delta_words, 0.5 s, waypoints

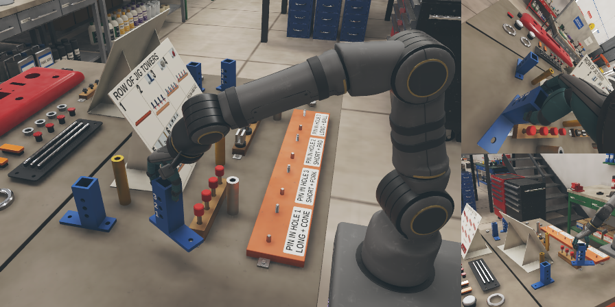R -124 478 613, 0 100 1, -72 -1 69, 34, tips 13 14 105, 18 61 105, 3 61 105. Base. Camera 1521, 0 54 84, 100 0 0

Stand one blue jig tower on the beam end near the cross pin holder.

R right 66 up 25 away 13 ccw 38 tipright 1 close 15t502530491i499480494m501487496 B500500500
